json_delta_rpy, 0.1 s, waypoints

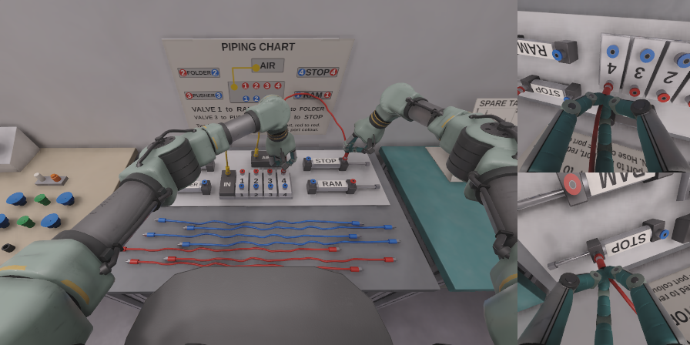R 681 -334 109, 20 20 -96, 68 67 28, 0, tips 0 -2 143, 6 4 148, -7 4 148. L 614 -89 110, 15 -22 -96, -56 79 -26, 0, tips 0 6 144, 7 -1 147, -8 -2 147. Base. Head 0 50. Camera 104 -2 670, 64 0 -77, 0 -100 0

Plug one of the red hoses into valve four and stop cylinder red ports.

{"right": {"position": {"x": -0.8, "y": -0.6, "z": -3.2}, "rotation": {"roll": -0.4, "pitch": 0.4, "yaw": 0.3}, "grip": 0.14, "thumb": {"thumb_x": 0.0, "thumb_y": 12.0, "thumb_z": -7.5}, "index": {"index_x": -26.5, "index_y": -15.5, "index_z": -21.5}, "middle": {"middle_x": 26.5, "middle_y": -15.0, "middle_z": -20.5}}, "left": {"position": {"x": -0.9, "y": 1.3, "z": -0.7}, "grip": 0.05, "thumb": {"thumb_x": 0.0, "thumb_y": -10.5, "thumb_z": -6.0}, "index": {"index_x": -21.5, "index_y": 9.5, "index_z": -14.5}, "middle": {"middle_x": 21.5, "middle_y": 9.5, "middle_z": -14.0}}, "base": {"forward": 0.5, "left": -0.5, "turn_left": 0.0}}
